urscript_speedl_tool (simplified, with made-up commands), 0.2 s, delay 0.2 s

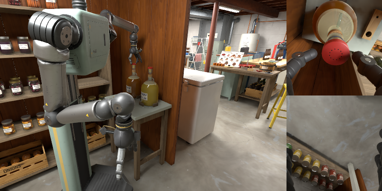R -64 441 475, 0 100 0, 18 0 98, 126, tips 0 -75 145, 23 74 147, 0 74 147, -23 74 147. L -89 232 1566, 1 100 -1, -64 0 -77, 53, tips 0 37 144, 23 -86 141, 0 -34 146, -23 -86 141. Base. Camera 586, 0 35 94, 100 -1 0

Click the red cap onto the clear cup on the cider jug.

right: speedl(in_tool([0.000, -0.002, 0.001, 0.00, 0.00, 0.00]), a=5)
right: rq_move(0)
right: set_thumb([0.000, 0.000, 0.000])
right: set_index([0.000, 0.000, 0.000])
right: set_middle([0.000, 0.000, 0.000])
right: set_ring([0.000, 0.000, 0.000])
left: speedl(in_tool([0.178, 0.071, -0.038, 0.00, 0.00, 0.00]), a=5)
left: rq_move(78)
left: set_thumb([0.000, 0.018, -0.001])
left: set_index([0.000, -0.007, -0.009])
left: set_middle([0.000, -0.020, -0.001])
left: set_ring([0.000, -0.022, -0.014])
set_base([0.000, 0.000, 0.00])
